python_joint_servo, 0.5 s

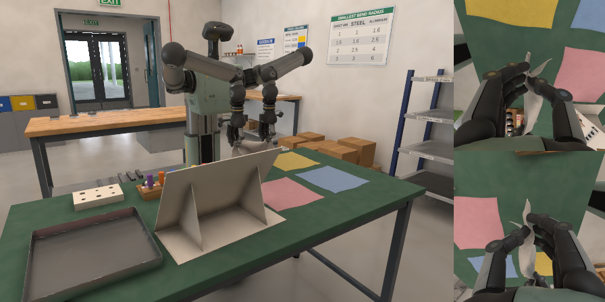R joints 114 24 -110 120 -70 15 4, 429 -82 178, -2 0 -100, -100 0 2, 1, tips 0 -7 143, 23 5 145, 0 12 147, -23 7 145. L joints 115 26 -113 121 -69 15 2, 431 101 174, -2 0 -100, 100 -1 -2, 0, tips 0 6 143, 23 -9 145, 0 -12 146, -23 -7 145. Torso joints 752. Base. Camera 1500 -772 537, -82 49 -30, 51 86 0
right.servo_j([1.992, 0.427, -1.927, 2.089, -1.225, 0.264, 0.067])
right.gripper.move(0.001)
right.move_thumb(0.000, -0.007, 0.143)
right.move_index(0.023, 0.005, 0.145)
right.move_middle(0.000, 0.012, 0.147)
right.move_ring(-0.023, 0.007, 0.145)
left.servo_j([2.013, 0.461, -1.971, 2.105, -1.207, 0.262, 0.028])
left.gripper.move(0.000)
left.move_thumb(0.000, 0.006, 0.143)
left.move_index(0.023, -0.009, 0.145)
left.move_middle(0.000, -0.012, 0.146)
left.move_ring(-0.023, -0.007, 0.145)
torso.move(0.752)
base.move(0.000, 0.000, 0.000)

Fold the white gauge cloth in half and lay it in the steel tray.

right.servo_j([2.002, 0.431, -1.921, 2.089, -1.231, 0.278, 0.063])
right.gripper.move(0.000)
right.move_thumb(0.000, -0.002, 0.141)
right.move_middle(0.000, 0.005, 0.145)
right.move_ring(-0.023, 0.006, 0.145)
left.servo_j([2.033, 0.456, -1.975, 2.099, -1.202, 0.282, 0.027])
left.move_thumb(0.000, 0.001, 0.141)
left.move_index(0.023, -0.006, 0.145)
left.move_middle(0.000, -0.007, 0.145)
left.move_ring(-0.023, -0.007, 0.144)
